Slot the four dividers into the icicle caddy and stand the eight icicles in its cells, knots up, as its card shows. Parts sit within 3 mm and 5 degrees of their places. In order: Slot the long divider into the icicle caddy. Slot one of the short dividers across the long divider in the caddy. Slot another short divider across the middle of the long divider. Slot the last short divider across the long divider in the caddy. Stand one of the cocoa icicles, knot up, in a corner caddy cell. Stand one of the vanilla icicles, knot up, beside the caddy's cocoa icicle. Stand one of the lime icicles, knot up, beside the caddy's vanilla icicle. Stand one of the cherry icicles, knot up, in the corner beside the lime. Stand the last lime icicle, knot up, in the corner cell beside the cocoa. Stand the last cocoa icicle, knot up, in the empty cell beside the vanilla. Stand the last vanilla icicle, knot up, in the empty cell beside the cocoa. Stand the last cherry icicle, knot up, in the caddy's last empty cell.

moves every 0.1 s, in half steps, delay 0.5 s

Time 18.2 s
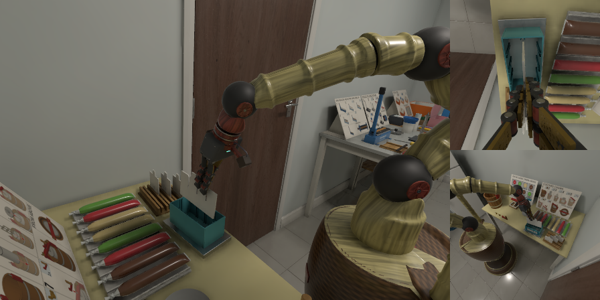C522 R491594404473593525432500427002e610499393

R504502500496500497500
R502502504494500496500
R500504504493500495500
R499506503495500494500
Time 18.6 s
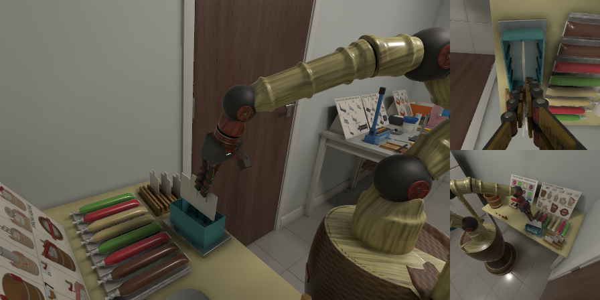C522 R491596404473593525432500427002e609499393

R499510503496500495500
R500516504496500495500
R502524504
R501532502
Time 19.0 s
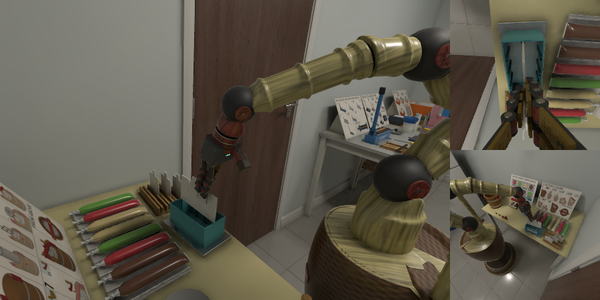C522 R491597404474594523432499427002e609499393

R501542502
R501544502
R501540502
R503532501
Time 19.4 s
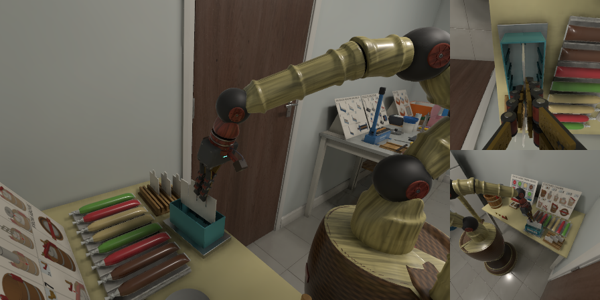C522 R490600405477595521431499427002e605499394

R503522501
R503512501
R501504502
hold
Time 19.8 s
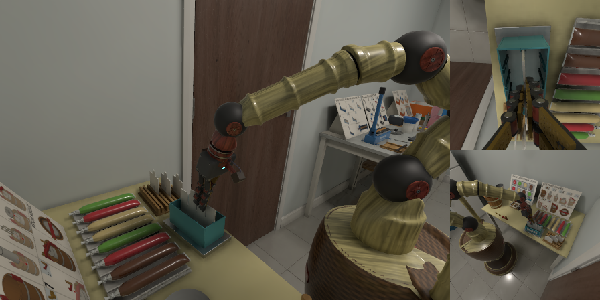C522 R490609405478595520431499427002e602501394

hold
hold
R503496501500500500510
R503496501500500500508
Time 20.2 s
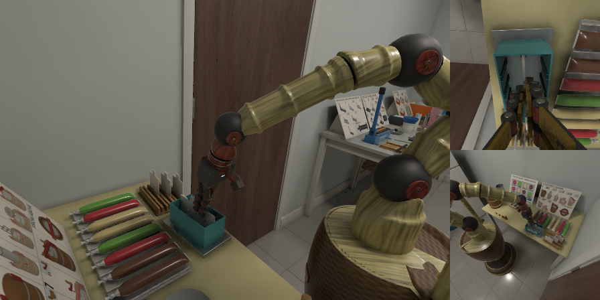C522 R490614405477595520431499427002e600503394

hold
hold
hold
hold
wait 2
